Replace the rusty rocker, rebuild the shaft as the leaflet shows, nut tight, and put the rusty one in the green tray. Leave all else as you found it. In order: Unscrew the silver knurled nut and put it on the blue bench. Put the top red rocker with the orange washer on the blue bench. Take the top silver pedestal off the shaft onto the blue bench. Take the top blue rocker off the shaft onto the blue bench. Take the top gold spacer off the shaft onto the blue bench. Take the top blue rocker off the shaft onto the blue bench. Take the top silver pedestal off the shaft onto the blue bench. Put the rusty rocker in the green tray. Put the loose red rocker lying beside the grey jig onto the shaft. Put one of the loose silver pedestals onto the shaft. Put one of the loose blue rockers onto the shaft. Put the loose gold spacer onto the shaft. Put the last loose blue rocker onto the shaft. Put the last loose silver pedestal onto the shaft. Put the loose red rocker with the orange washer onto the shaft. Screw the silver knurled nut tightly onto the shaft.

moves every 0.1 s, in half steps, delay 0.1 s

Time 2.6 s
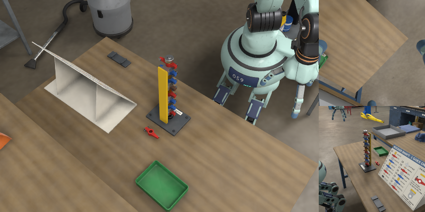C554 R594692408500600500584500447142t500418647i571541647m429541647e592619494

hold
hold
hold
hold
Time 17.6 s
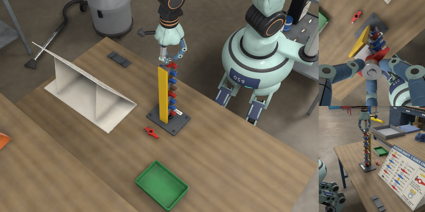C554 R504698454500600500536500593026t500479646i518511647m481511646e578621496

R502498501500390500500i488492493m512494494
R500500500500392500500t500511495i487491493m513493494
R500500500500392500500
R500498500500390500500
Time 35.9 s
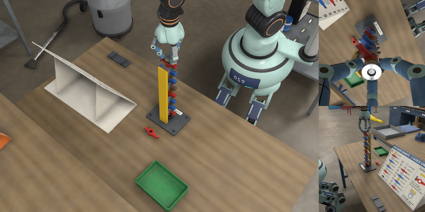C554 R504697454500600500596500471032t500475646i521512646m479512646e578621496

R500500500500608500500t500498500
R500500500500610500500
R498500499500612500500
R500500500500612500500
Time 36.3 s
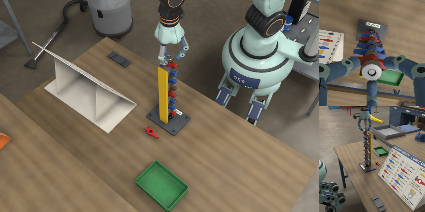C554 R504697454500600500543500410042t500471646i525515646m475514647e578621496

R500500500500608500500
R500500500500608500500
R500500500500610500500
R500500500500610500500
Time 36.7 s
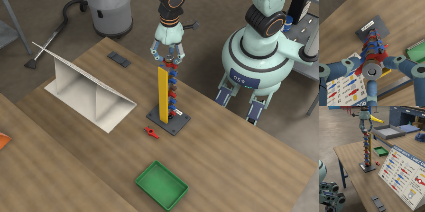C554 R504697454500600500463500407042t500471646i525515646m475514647e579621496

R500500500500612500500
R500500500498610499500
R500500500498610499500
R500500500500608500500
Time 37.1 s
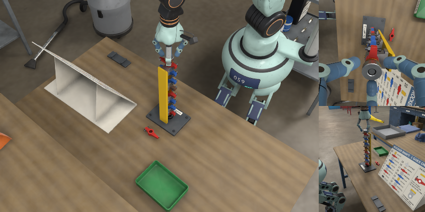C554 R504697454500600500406500466042t500471646i525515646m475514647e578621496

R500500500500610500500
R500500500500612500500
R500500500500610500500
R500500500500608500500
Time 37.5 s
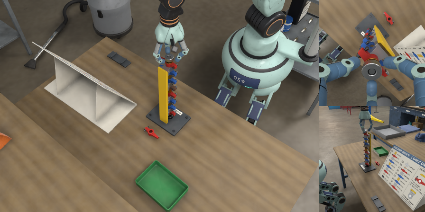C554 R504697454500600500411500546042t500471646i525515646m475514647e578621496

R500500500500610500500
R500500500500610500500
R500500500500610500500
R500500500500610500500
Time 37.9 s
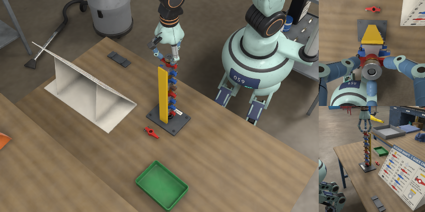C554 R504697454500600500473500596042t500471646i525515646m475514647e578621496

R500500500500610500500
R500500500500608500500
R500500500500602500500
R500500500500564500500
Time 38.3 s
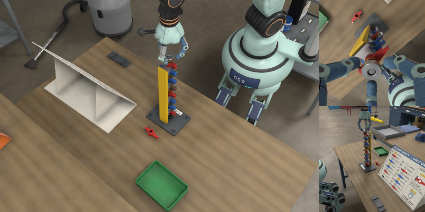C554 R504697454500600500553500585042t500471646i525515646m475514647e578621496

hold
hold
hold
R500498500t500504500i496498500m504498500
R500498500500498500500
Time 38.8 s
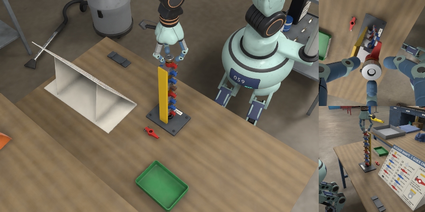C554 R504697454500600500574500567042t500471646i525515646m475514647e578621496

R500498500t500504500i496498500m504498500
R500498500500498500500t500504500i496498500m504497500
R500498500500496500500t500504500i496498500m504497500
R500500500500490500500t500504500i496497500m504497500
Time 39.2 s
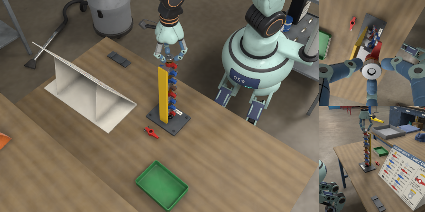C554 R504696454500600500574500568032t500476646i521512646m479512647e578621496

R500500500500454500500t500499500i496497500m501500500
R500500500500412500500t500502499i497498499m504498498
R500500500500394500500t500507497i493495496m510496495
R500500500500390500500t500511496i488492493m515493493
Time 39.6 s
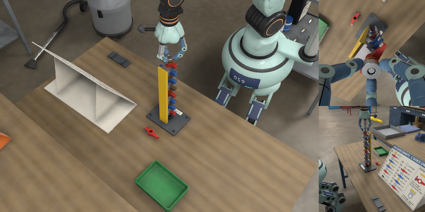C554 R504696454500600500546500589029t500477646i518511647m480511647e578621496

R500500500500388500500t500511496i488492493m515493493
R500500500500390500500
R500500500500390500500
R500500500500390500500i488492494
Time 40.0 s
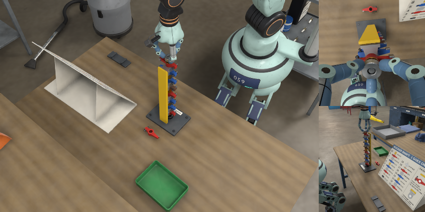C554 R504696454500600500466500594026t500479646i518511646m482510646e578621496

R500500500500390500500m513493494
R500500500500390500500
R500500500500392500500
R500500500500388500500
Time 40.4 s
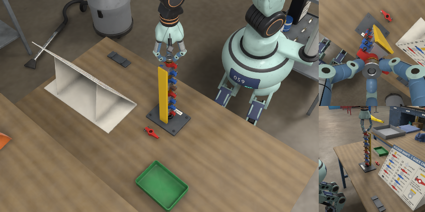C554 R504696454500600500408500540026t500479646i518511646m482510646e578621496

R500500500500390500500
R500500500500388500500
R500500500500390500500
R500500500500390500500
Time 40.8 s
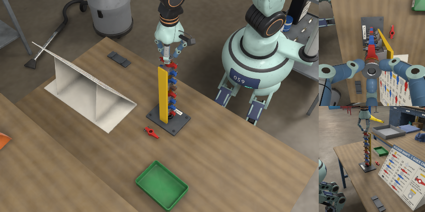C554 R504696454500600500409500459026t500479646i518511646m482510646e579621496

R500500500500390500500
R499500502500392500500
R499500502500392500500
R500500500500390500500
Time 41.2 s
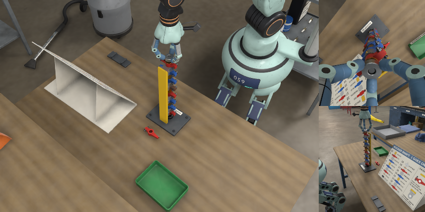C554 R504696454500600500468500405026t500479646i518511646m482510646e578621496

R500500500500390500500
R500500500500390500500
R500500500500390500500
R500500500500390500500
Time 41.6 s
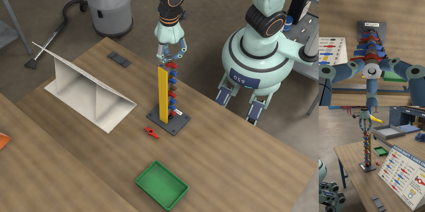C554 R504696454500600500548500412026t500479646i518511646m482510646e578621496

R500500500500390500500
R500500500499392502500
R500500500499390502500
R499498502500400500500
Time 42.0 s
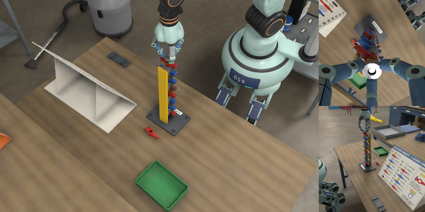C554 R504696454500600500597500476026t500479646i518511646m482511646e578621496

R500496500500436500500
R500496500500478500500
R500496500t500508496i489494494m510493495
R500498500500500500500t500506498i491495496m508494497
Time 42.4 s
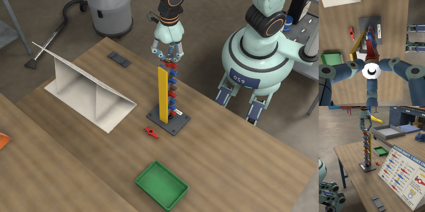C554 R504696454500600500597500524026t500479646i518510646m482511646e579621496

hold
Rt500507497
R500496500
R500486500
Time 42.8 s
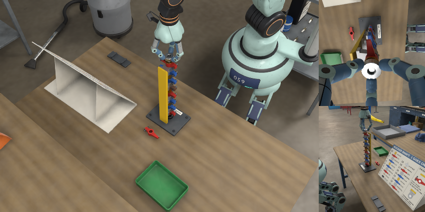C554 R504695454500600500597500525026t500478646i518510646m481510647e579621496

R498474504
R487470516500502500500
R473476534500506500500t500508497m509494495
R452490558500510500500t500509496i489494495m511493494
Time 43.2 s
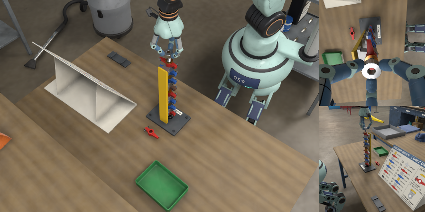C554 R503691456500600500597500524026t500478646i518511646m481510647e579620496

R439510574500514500500t500510496i488493494m512492494
R443542572500516500500i487493494m512492494
R454570559502516501500
R468592541502514501500
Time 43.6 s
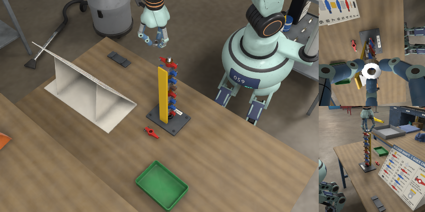C554 R491693470501600499599500514026t500478646i518510646m482510646e573622497

R480604527502512501500
R485610520501512503500
R486610518501512503500
R486610518500512500500
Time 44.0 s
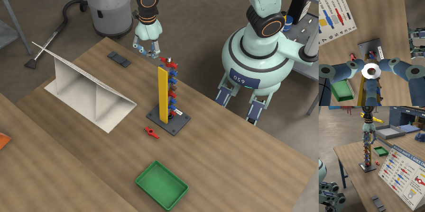C554 R486715476500600500600500505026t500478646i518510646m482510646e565625496

R486610518500512500500
R488608519499512502500
R488608519499512502500
R486606518501512503500
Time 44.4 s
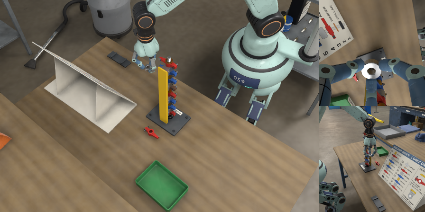C554 R482739480501600500600499496026t500478646i518510646m482510646e554631495

R486608518502512501500
R489608517500510500500
R489602515499508502500
R493594512499506502500
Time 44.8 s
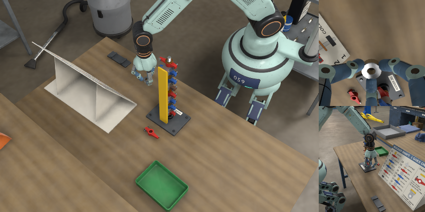C554 R479763484501600500599499487026t500478646i518510646m482510646e541641493

R495586507499504502500
R498572504
R499554502t500511496i489492494
R500534500
